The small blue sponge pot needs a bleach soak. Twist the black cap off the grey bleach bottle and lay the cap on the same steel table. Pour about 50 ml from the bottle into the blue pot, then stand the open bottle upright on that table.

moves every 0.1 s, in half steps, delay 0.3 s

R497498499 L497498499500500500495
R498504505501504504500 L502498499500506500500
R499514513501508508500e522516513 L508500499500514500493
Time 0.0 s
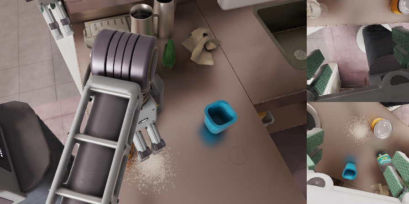C560 R492621301500600501450499587112e463590208 L433623384500600499551500414112e344582427

R502530523505514517500e533524519 L521502498500530500500
R509544533508522525500 L535506497500546500494
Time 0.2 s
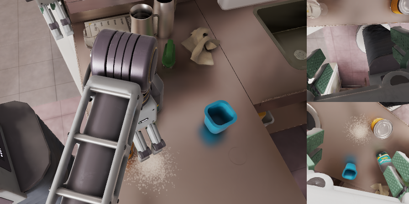C560 R492621302499600501451498587112e463590208 L434623384500600499549500413107e344582427

R511552539507526529500 L547508494500562500500
R511556539508526531500 L555510493500576500500e561510498
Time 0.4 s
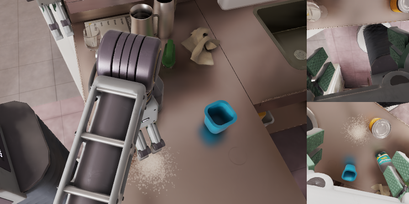C560 R492624304494600503455495589112e467593210 L436623384500600499541500409102e347583427

R511556539508528531500 L558512495500584500495e563512497
R511554539510528531500 L557514493500586500500e565516496
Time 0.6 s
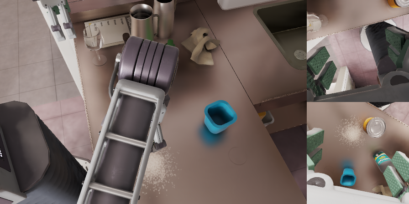C560 R494630308483598506465488593112e470594212 L441625384499600500520500402097e352584427

R511552539510528531500 L555514493499586498495e563522497
R513552538510528531500 L554514494499584498500e561524496
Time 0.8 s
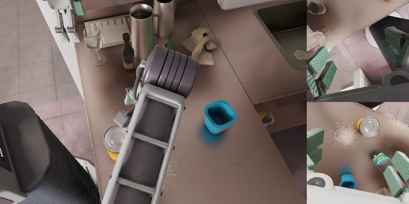C560 R496636312473596511476482595112e472597214 L448626383499600500489500401093e359585426

R513552538510526531500 L552516495499582498494e558524495
R513550538509526529500 L550516496499582498500e557524493
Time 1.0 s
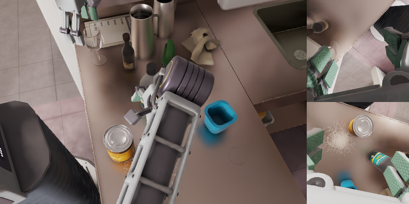C560 R497642316463591517488477597112e475600216 L454628382499600500459499409088e365587426

R515550537509526529500 L548518496499582498494e555526493
R515550537509526529500 L548518496500584500500e555526492
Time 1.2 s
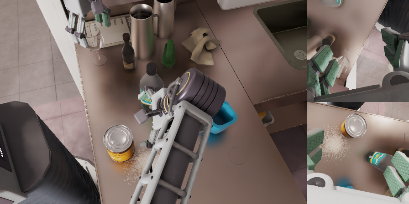C560 R499648321455586524500473596112e478603217 L460630382499600500434499425083e371589425

R513552538507526529500 L548520496501584497500e552526490
R512552536507526529500 L545520495499582498495e549530489
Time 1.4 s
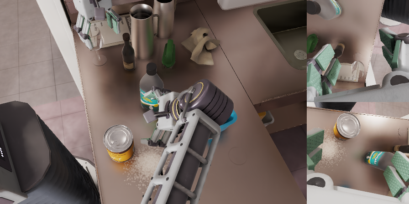C560 R501654324449580531512471595112e480606219 L465632382499600500415499448077e377592425

R512550536509528529500 L542520497499580498500e547530488
R511548539509526529500 L540520497499580498495e544528487
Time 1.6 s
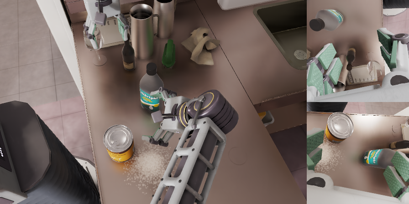C560 R503659329444573538524471593112e482610221 L471634381499600500403499476077e382594423

R509546539509526529500 L539522495499580498500
R509546539508526527500 L538524498500578500500
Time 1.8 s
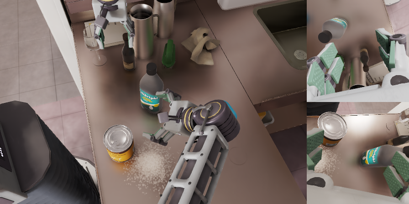C560 R505665332440566546536472589112e484614222 L476636381499600500400499505072e387597422

R509548539508526527500 L538524498500580500495e547546488
R507548540509526529500 L537524496499580498500
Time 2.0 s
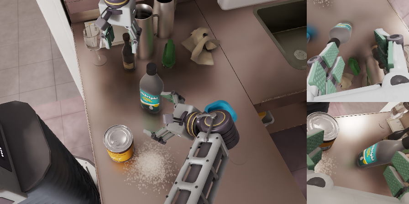C560 R506671336438558553547474584112e486618223 L480639380499600500406499534067e391600421

R503548542507526529500e516544524 L535526497499578498500
R502548544507526529500e514544525 L533526498499578498500
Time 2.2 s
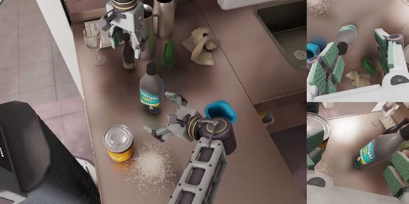C560 R508676341438550560557477578112e488623225 L485642380499600500420499560062e395604420

R500548545508526527500 L532526498499578498500
R501550547509526529500 L529524497499574498500
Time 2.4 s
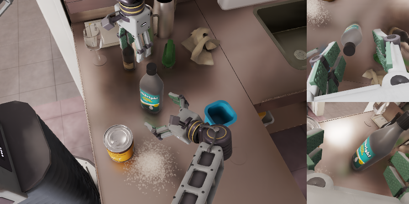C560 R509682345439541567567482572112e489627226 L489645380499600500440499580062e399608419

R499552548509526529500 L525522497499566498500
R495542543508524525500 L516516498501550497500e519512484
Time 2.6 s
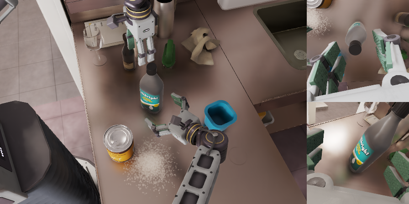C560 R509687350441533574575487565112e491632228 L493648379500600500465500594062e402610417

R493530533505518519500 L509510501502532499500
R495514519504510509500 L503502501500516500500
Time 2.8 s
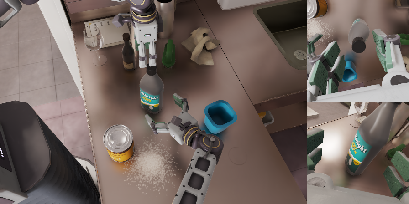C560 R510693355445524580581494558112e491638230 L496650379500600500489500599062e405613415

R495502508501504504500 L498498501499506498500
R496496501
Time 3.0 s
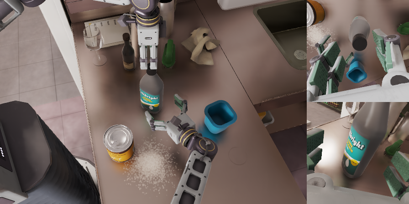C560 R510697358449519584585499552112e492643231 L498652379500600500502500600062e406613414

L496498501500500500500
hold
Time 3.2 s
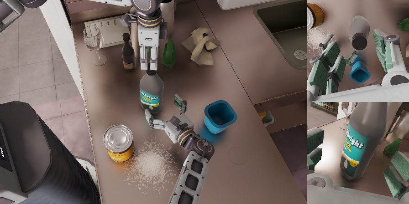C560 R510698359450517585586500550112e492644231 L498652379500600500505500600062e406614414

hold
L496498500
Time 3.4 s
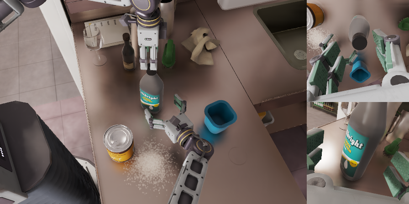C560 R509698359450517585586501550112e492644231 L498652379500600500505500600062e406614414

hold
hold
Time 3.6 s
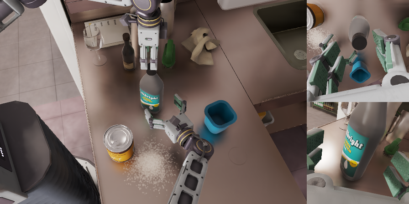C560 R510698359450517585586500550112e492644231 L498652379500600500505500600062e406614414

R494494500
R494492500
hold
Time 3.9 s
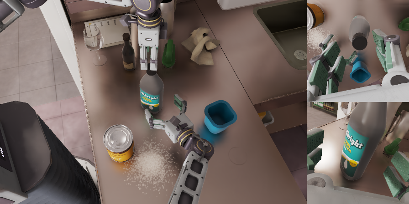C560 R510698359450517585586500550112e492644231 L498652379500600500505500600062e406614414

R496496501
hold
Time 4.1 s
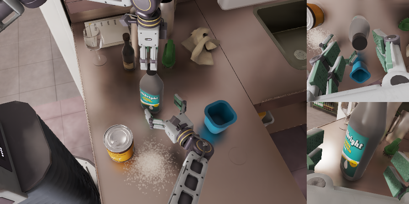C560 R509697359450517585586500550112e492644231 L498652379500600500505500600062e406614414

hold
R494502511e503498518
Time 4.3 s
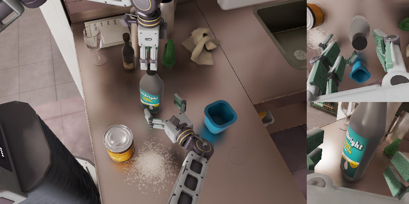C560 R509697359450517585586500550112e492644231 L498652379500600500505500600062e406614414

R490506523
R484510541
R477518556
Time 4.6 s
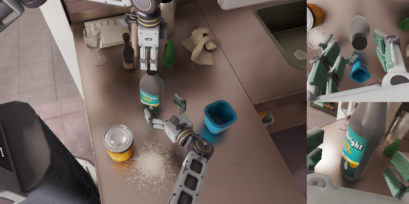C560 R509698360450517585586500550112e492644232 L498652379500600500505500600062e406614414

R471516563
R469512559501502497500e505514552
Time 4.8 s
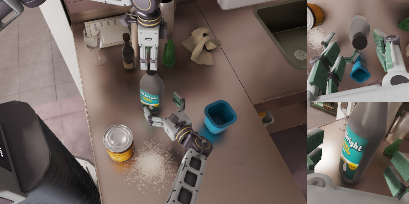C560 R508699364450517585586500551112e493644235 L498652379500600500505500600062e406613414

R473506547
R477502535
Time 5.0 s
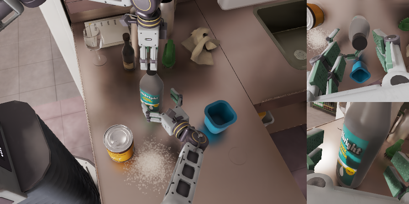C560 R505701371450517585586500551112e493647240 L498652379500600500505500600062e406613414

R482498526
R483500524
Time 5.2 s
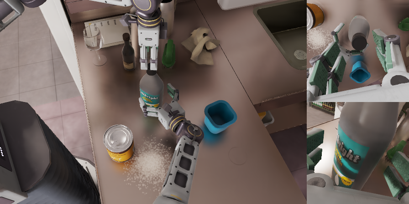C560 R503702376451517585586499550112e494647244 L498653379500600500505500600062e406614414

R487500516
R494498507
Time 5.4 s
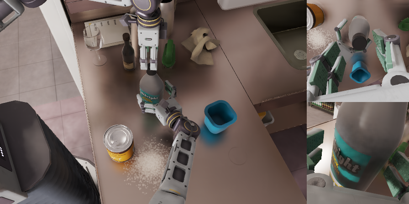C560 R501703379451517585587499550112e494648246 L498652379500600500505500600062e406613414

R498496501500500500500
R497496499500500500460
